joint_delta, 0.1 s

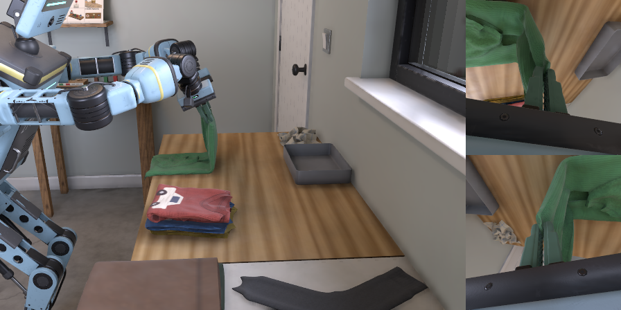R joints 121 21 -78 70 -97 73 -44, 688 -65 191, 37 33 -87, -92 0 -39, 4. L joints 119 23 -74 73 -99 75 -44, 682 75 194, 37 -34 -87, 92 0 39, 4. Torso joints 364. Base. Camera 694 -1465 602, 5 93 -36, 100 -5 0

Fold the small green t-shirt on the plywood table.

R494542495599470484558496 L493533493590471493560502 B500500500
